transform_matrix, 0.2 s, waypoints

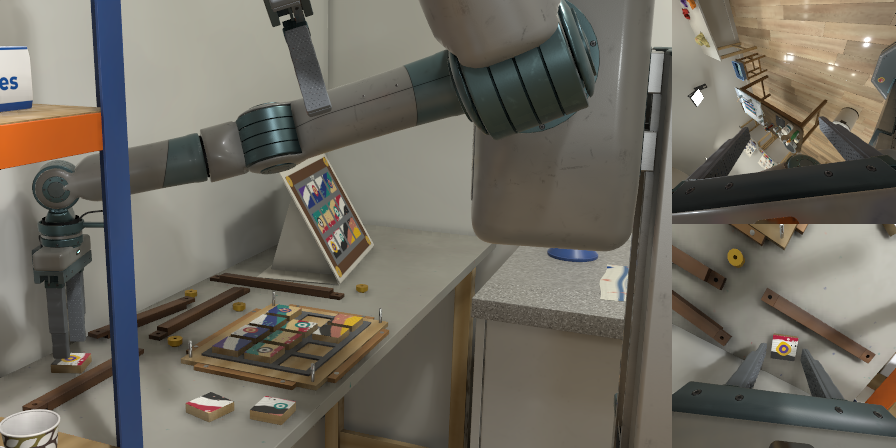R 784 -92 44, 0 0 -100, -23 97 0, 64. L 273 263 518, -41 65 -64, -1 -70 -71, 128. Base. Camera 35 999 539, 26 -94 -23, -96 -27 1
right matrix: -0.973 -0.230 -0.003 0.784 -0.230 0.973 0.003 -0.092 0.002 0.004 -1.000 0.044; gripper: 0.064
left matrix: 0.910 -0.007 -0.415 0.273 0.291 -0.702 0.650 0.263 -0.296 -0.712 -0.637 0.518; gripper: 0.128
base: 0.000 0.000 0.000

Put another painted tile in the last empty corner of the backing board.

right matrix: -0.973 -0.230 -0.004 0.784 -0.230 0.973 0.003 -0.092 0.003 0.004 -1.000 0.042
